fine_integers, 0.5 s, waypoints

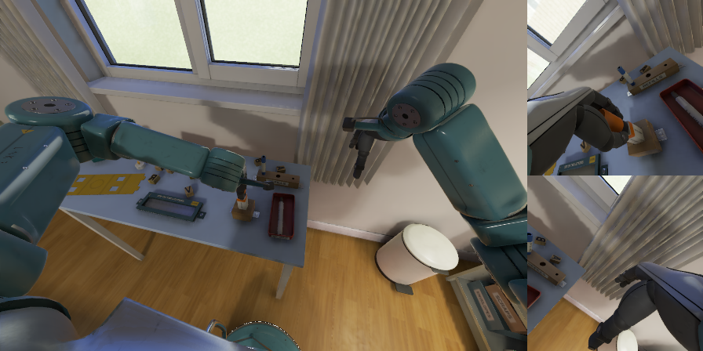R 565 -108 247, 0 0 -100, 100 0 0, 96, tips 15 -12 123, 21 106 124, 4 106 125. L 467 182 122, 0 0 -100, -93 -37 0, 21, tips 16 -28 124, 24 -64 125, 6 -65 124. Base. Camera 168 22 546, 66 20 -73, 29 -96 0
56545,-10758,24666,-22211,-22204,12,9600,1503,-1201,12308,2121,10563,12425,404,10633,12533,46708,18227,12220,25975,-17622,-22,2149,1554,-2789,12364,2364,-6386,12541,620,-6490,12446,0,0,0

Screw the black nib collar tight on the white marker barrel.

56518,-10743,24717,-22215,-22207,12,9600,1500,-1198,12309,2123,10560,12426,403,10630,12534,46648,18293,12067,15550,-27225,-68,575,1654,-4502,11873,2275,-5377,12252,598,-5688,12145,-14,1,1
